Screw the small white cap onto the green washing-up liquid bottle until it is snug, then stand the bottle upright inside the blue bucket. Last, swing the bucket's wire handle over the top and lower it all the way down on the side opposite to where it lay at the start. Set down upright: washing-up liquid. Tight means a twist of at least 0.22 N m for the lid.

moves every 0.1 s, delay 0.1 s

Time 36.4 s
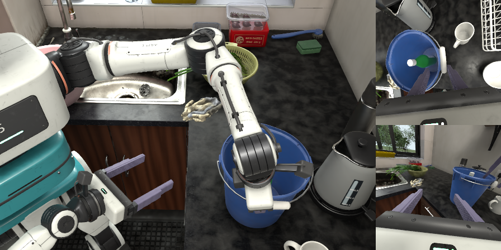C546 R479676378569526567569500428104e385656274 L541668353520594528504527404058e510604408

hold
L499495499
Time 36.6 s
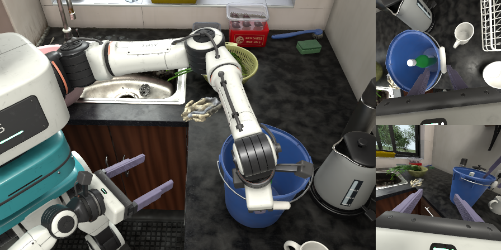C546 R479676378569526567569500428104e385656274 L541668353520594528504527404058e510604408

L497489497
L496480495
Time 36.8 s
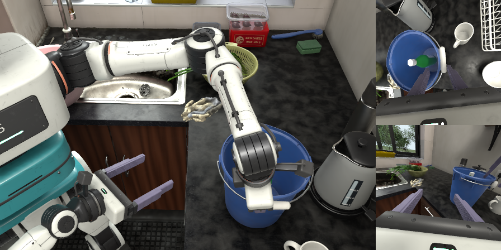C546 R479676378569526567569500428104e385656274 L540666353520594527504527404058e510604408

L496471494500500500532
L495463494e493474494
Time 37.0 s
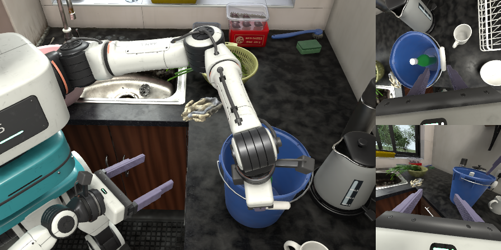C546 R479676378569526567569500428104e385656274 L539659352520594527504527404058e509601406

L495458494e489464492
L497458496e487464494
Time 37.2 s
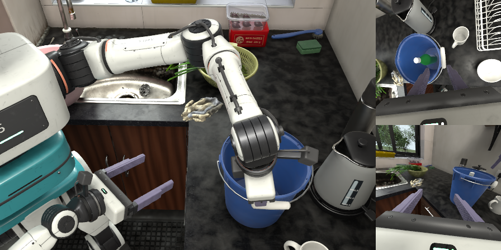C546 R479676378569526567569500428104e385656274 L538650350520594527504527404058e507593405

L498464498500500500500e488471495
L500473500e490479497
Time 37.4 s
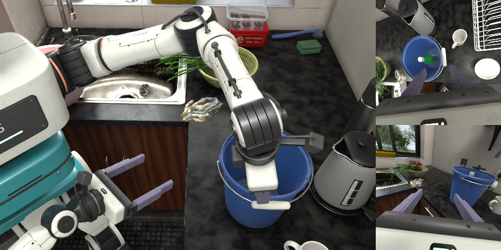C546 R479676378569526567569500428104e385656274 L538642350521594527504527404090e504586403

L500483500e493487498
L500492500e497493499
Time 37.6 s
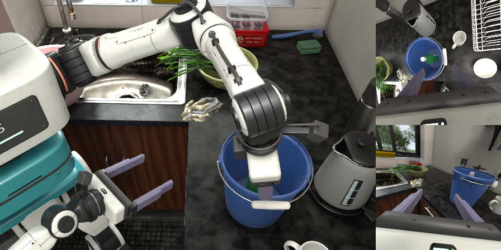C546 R479676378569526567569500428104e385656274 L538638350520594527504527404090e502583403

L500498500
hold
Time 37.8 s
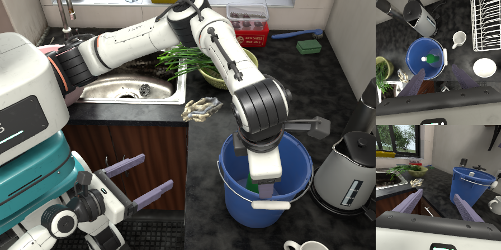C546 R479676378569526567569500428104e385655274 L538637350520594527504527404090e502583403

hold
hold
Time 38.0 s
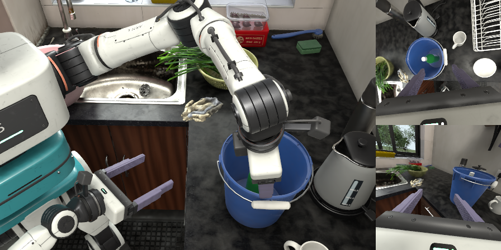C546 R479676378569526567569500428104e385656274 L538637350520594527504527404090e502583403

hold
hold
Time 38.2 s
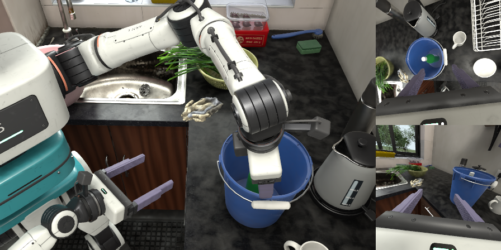C546 R479676378569526567569500428104e384656274 L538637350520594527504527404090e502583403

hold
hold
